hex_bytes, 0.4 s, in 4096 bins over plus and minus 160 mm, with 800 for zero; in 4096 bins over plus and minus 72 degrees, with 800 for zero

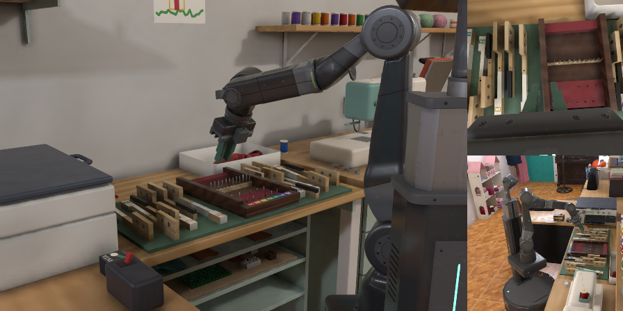R -29 314 1275, -29 89 34, 75 -1 66, 19. Base. Camera 469, 0 24 97, 100 0 0

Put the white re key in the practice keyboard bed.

AC2598A737EC8E8835D44800800800
